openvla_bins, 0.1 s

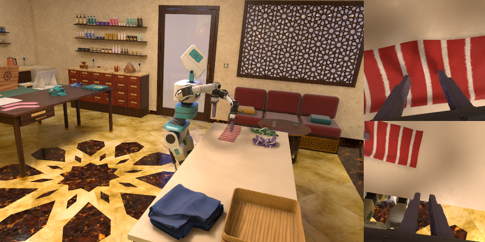R 276 -47 2274, -5 95 30, -30 27 -92, 19. L 483 88 2547, -5 95 30, -34 27 -90, 60. Base. Camera 857, 5 -95 -30

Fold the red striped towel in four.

128 128 128 128 128 128 37 128 129 128 128 128 128 120 128 128 128
